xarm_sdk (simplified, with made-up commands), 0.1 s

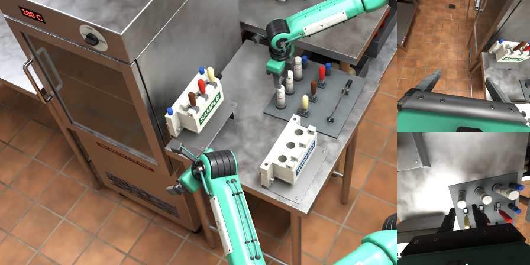R 691 -85 981, -1 0 -100, 17 -99 0, 41. L 613 445 1165, 64 0 -77, 0 -100 0, 110. Camera -57 895 2398, 47 -37 -80, -75 -64 -15
right.set_servo_cartesian([691.4, -85.1, 981.4, -179.9, 0.4, 9.7])
right.set_gripper_position(315)
left.set_servo_cartesian([612.7, 444.7, 1165.2, 179.7, -39.9, 0.3])
left.set_gripper_position(850)

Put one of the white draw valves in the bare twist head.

right.set_servo_cartesian([691.6, -85.9, 977.8, -179.9, 0.2, 9.7])
left.set_servo_cartesian([612.2, 444.6, 1165.2, 179.8, -39.9, 0.4])
